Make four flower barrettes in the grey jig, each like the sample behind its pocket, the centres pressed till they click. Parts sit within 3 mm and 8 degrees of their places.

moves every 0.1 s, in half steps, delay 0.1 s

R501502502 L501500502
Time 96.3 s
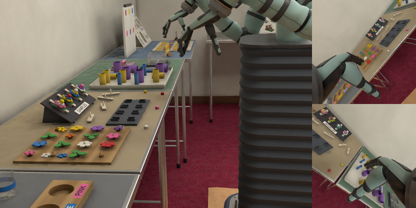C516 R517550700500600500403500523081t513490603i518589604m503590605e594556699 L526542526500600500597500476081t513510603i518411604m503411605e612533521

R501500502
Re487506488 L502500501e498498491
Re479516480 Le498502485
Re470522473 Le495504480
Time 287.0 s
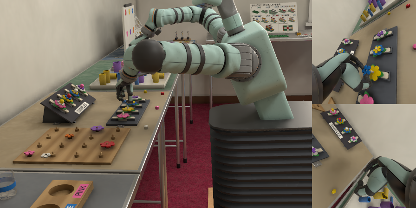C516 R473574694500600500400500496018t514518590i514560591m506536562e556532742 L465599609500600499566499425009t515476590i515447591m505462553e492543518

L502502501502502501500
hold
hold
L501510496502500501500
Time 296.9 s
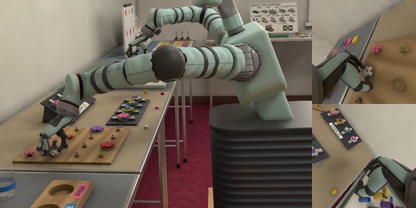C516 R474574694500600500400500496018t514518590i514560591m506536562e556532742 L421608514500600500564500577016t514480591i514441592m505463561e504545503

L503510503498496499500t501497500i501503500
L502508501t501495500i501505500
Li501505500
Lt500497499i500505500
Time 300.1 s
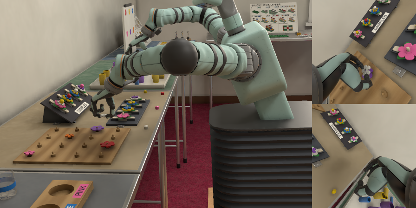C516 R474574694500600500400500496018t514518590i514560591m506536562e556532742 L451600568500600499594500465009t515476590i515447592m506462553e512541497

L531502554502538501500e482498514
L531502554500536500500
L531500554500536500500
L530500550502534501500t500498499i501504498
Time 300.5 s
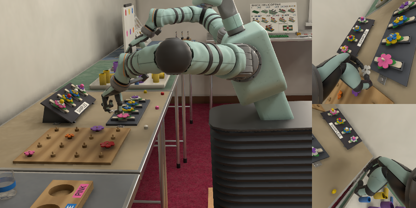C516 R473574694500600500400500496018t514518590i514560591m506536562e556532742 L457600580500600499580500440009t515476590i515447592m506462553e508540500

L527500543502530499500t500499500i501503499m500500501
L520502533501522498500i500503499m500500502
L512502522500514500500t500499499
L507502510m500501502
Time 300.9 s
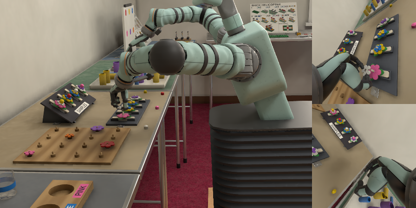C516 R474574694500600500400500496018t514518590i514560591m506536562e556532742 L462600589500600500566500425010t515477591i515447592m506462554e504541504

hold
hold
hold
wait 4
L502510499504502499500
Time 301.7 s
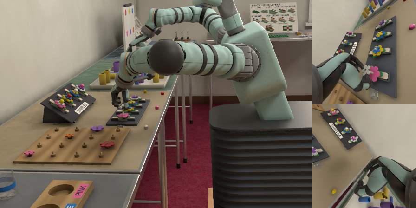C516 R474574694500600500400500496018t514518590i514560591m506536562e556532742 L462600590500600500565500424009t515477591i515447592m506463556e504542504

L502520499508502500500
L502522499
L502518501i501503499
L502514501t500499500i500501500
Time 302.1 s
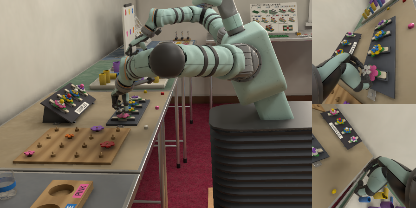C516 R474574694500600500400500496018t514518590i514560591m506536562e556532742 L462603590500600504564503424009t515477591i515447592m506463556e504544503

L502510501t500501500i500499500
L502508501t500502500i500499500
L502506499t500502500i500498500
Lt500503500i500498499
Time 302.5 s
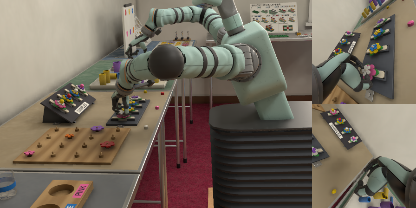C516 R474574694500600500400500496018t514518590i514560591m506536562e556532742 L462605590500600504564503423011t515478591i515445592m506463556e503545503

Lt499504500i499497499
Lt499502500i499496500m500500501
Lm500500504
Lt500499500i500499500m500500504
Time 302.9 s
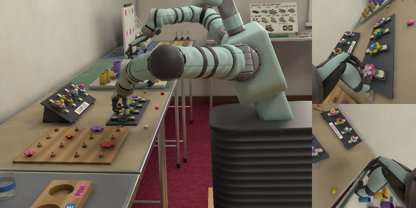C516 R474574694500600500400500496018t514518590i514560591m506536562e556532742 L462605590500600504564503423016t514481591i514442591m506463556e504545503

R502502499t500501500i500499500 Lm500500504
R506506487500494500500 L502496501
R509510474500486500500t500505499i500496499m500500499 L502490501m500500502
R517518455500474500500t500503500i500497500m500501500 L502482499500502500500
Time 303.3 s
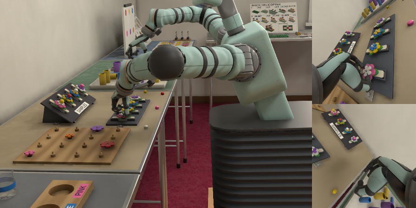C516 R474574693500600500400500494017t514519590i514560591m506536562e555532742 L462605590500600504564503424016t514481591i514441592m506464561e504545503

R522526436500464500500t500503499i500497499m500500499 L502476499
R525532420500456500500t500498501i500500501m500500501 L499450489500494500500
R527536410500450500500t501500500i500498500e460502489 L496418476500486500500
R530536407498448499500t501505499i501494499m500500498 L493408459498478499500
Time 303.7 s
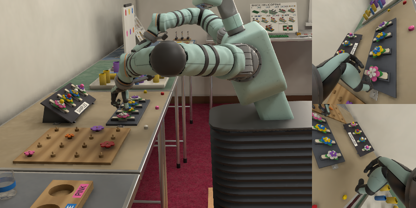C516 R478579679500600501405500469012t514522590i514557591m506536562e551534741 L462597589500600503565503424016t514480591i514441592m506464562e505541502

R532536407498448499500t500501500i500501500m499500500 L489416443498470499500
R530538407500448500500t500499501 L486430430498464499500
R528536406500448500500m500500501 L483440420498458499500m500500501
R528540406498446499500 L482452416498456499500
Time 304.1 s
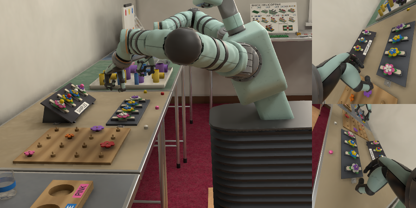C516 R484587659500600501425500434011t514523590i515556591m505536562e539536737 L460579577499600503580502440016t514480591i514441591m506464562e515534497

R530544409498448499500 L484462417496456499500
R528546414498452499500e431528456 L484474423496458499500
R526546422498456501500 L484486431496462499500
R521542441499466502500 L488494447498470499500
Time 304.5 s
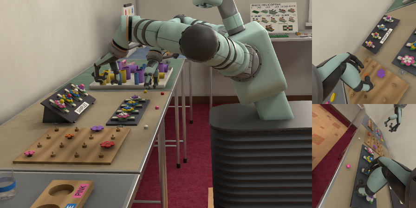C516 R490596639500600501456501410013t514522591i514558591m505536562e524542728 L455569559500600501595501469016t514480591i514441591m506464563e524532492

R515536461500476500500 L494498463498480499500
R510522478498486499500 L499500481498490499500
L502502494
R502502501 L502502501
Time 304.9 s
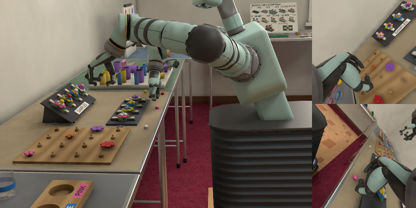C516 R493603629500600500474500403013t514522591i514558591m505536562e516548721 L453569550500600501599500485016t514480591i514441591m506464563e527532491

hold
hold
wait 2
L503500503
hold
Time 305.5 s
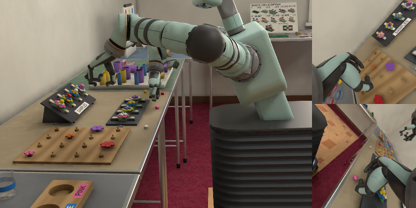C516 R493604628500600500474500403013t514522591i514558591m505536562e516548721 L453569550500600500599500485016t514480591i514441591m506464563e527532491

hold
R502520499
R502536499
R502538501
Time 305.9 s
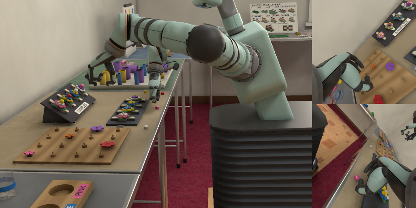C516 R493606628500600500474500403013t514522591i514558591m505536562e515549721 L453569550500600500599500485016t514480591i514441591m506464563e527532491

R502532501t500503500i500498501
R502520499t500505500i500496501
Ri500495501
R502502499i501495500
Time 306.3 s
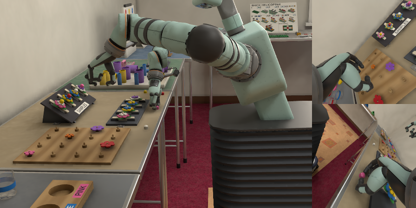C516 R493612628500600500475500403008t514525591i514555592m505536562e515554721 L453569550500600500599500485016t514480591i514441591m506464563e527532491

Ri501494500
Rt500501500i501494500
Rt500498499i500498499
Rt500502498i500497497m500500499
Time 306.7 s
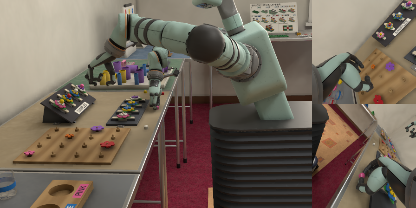C516 R493612628500600500474500403005t514526591i515550593m505536562e514554720 L453569550500600500599500485016t514480591i514441591m506464563e527532491

Rt501506497i501495496m500500497
Rt501507497
Rt501508497i501494497m500500497
R502494501i501493497m500500497
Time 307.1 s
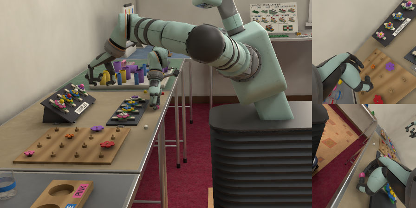C516 R493612628500600500474500403004t514527590i515549591m505536559e514554720 L453569550500600500599500485016t514480591i514441591m506464563e527532491

R501484502
R490466514m500500497
R474452526
R457456544
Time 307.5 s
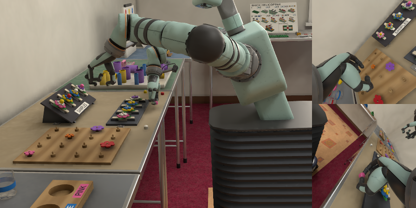C516 R491606630500600500474500403003t514527590i515549591m505536556e515551721 L453569550500600500599500485016t514480591i514441591m506464563e527532491

R442466559m500500498
R434476565
R437488563
R451496549m500501499
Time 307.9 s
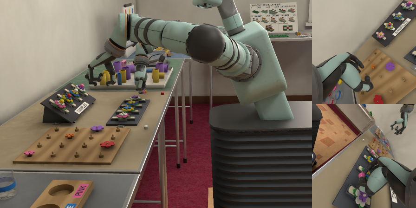C516 R478599643500600499475499403003t514527590i515549591m506536554e521548726 L453569550500600500599500485016t514480591i514441592m506464563e527532491

R468500533 L502500501
R485502517
hold
hold
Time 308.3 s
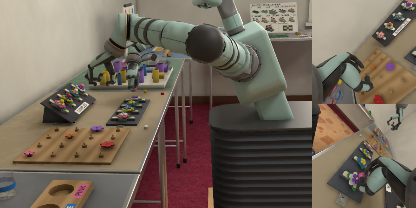C516 R471598649500600499475500403004t514527590i515549591m505537553e522549728 L453569550500600500599500485016t514480591i514441591m506464563e527532491

hold
R499510502503500503500
R497518503505500505500
R498518501
R500514500
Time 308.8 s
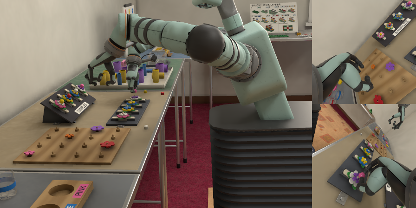C516 R470600649498600502475501403004t514527590i515549591m505537553e521549727 L453569550500600500599500485016t514480591i514441591m506464563e527532491

R502512501
R504510501
R504506501
hold
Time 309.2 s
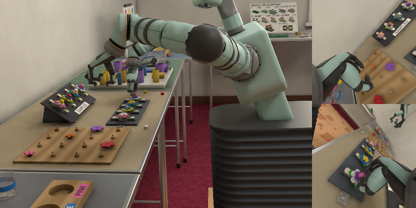C516 R470603649498600502475501403004t515527590i515549591m505537553e521551727 L453569550500600500599500485016t514480591i514441591m506464563e527532491

R502502501
hold
Rt501505498i501495498
R502500501t500502499i500498499
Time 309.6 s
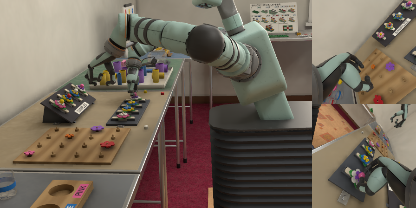C516 R470603649498600502474501403004t515527590i515549592m505537553e521551727 L453569550500600500599500485016t514480591i514441591m506464563e527532491

Rt500499500i500501500
R502500501t500498500
Rt500498500i500502500
R502500501t500497500i500502500
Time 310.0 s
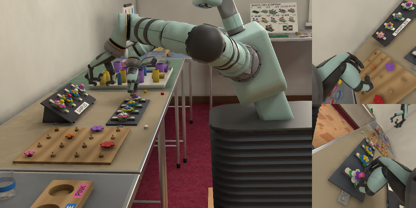C516 R470603649498600502474501403006t515525590i515551592m505537553e521551727 L453569550500600500599500485016t514480591i514441591m506464563e527532491

Ri500503500
R502498501t500499500i500503500m500499503
R502494501t500503501i500497500m500499510
R504490501t500505501i500495500
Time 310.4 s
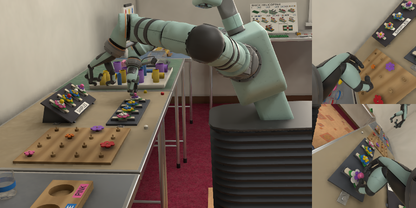C516 R470602649498600502474501403010t514523590i515554592m506537555e521551727 L453569550500600500599500485016t514480591i514441591m506464563e527532491

R508488500i500495500
R506492500t500504500i500495500
R504496499i501495500
Ri501495499
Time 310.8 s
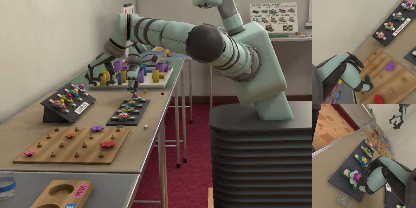C516 R471600649497600502474501403001t514528591i515547592m506536563e522549728 L453568550500600500599500485016t514480591i514441591m506464563e527532491

R502502501t500503499i501496499
R502504501t500504500
R502506501t500505500
R502510501t500504500
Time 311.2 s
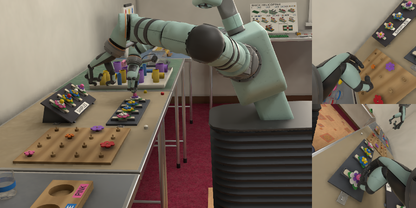C516 R471600649498600502474501403000t514532591i516543591m506536563e522549728 L453569550500600500599500485016t514480591i514441591m506464563e527532491

R502512501t500505500
R502516501t501505497i501494497m500500499
R502520501t502512492i502487492m500500497
R502522501t504518486i504482485
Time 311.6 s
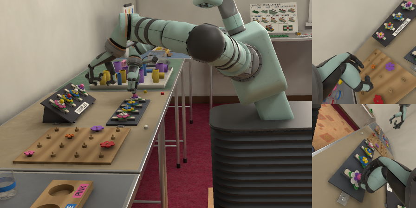C516 R471601649497600501474501403000t514534590i517542590m506536562e522550728 L454568550500600500599500485016t514480591i514441591m506464563e527532491

R499522502t504519487m500500497
Rm500500497
Ri504483487
Rm500500497
hold
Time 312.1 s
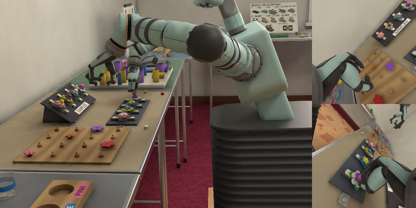C516 R471602649497600501474501403000t514534589i517541590m506537558e521551727 L454568550500600500599500485016t514480591i514441591m506464563e526532491

R499518502m500500497
R499512502e497494497
R499504504m500500498
R499500502m500501498
R501494502
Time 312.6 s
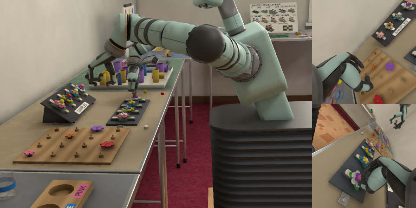C516 R471601649498600502474501403000t514534589i517541590m506537554e521550727 L453569550500600500599500485016t514480591i514441591m506464563e526533491

R503486503t504520486i504483485
R505480497i504483485
R507482483t503513492i502490491m500500502
R508488465t501499498i499504498m500499506
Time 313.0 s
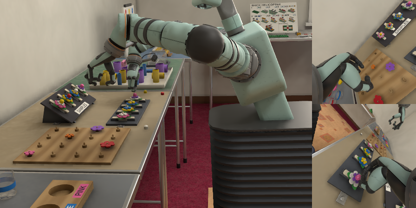C516 R471598649498600502474501403000t514535590i516541591m506538553e522548728 L453568550500600500599500485016t514480591i514441591m506464563e527532491

R510496441t501488501i498514501
R514500421t501487502i498515502m500500505
R518500405498502499500t500489502m500501503
R519502395m500500504
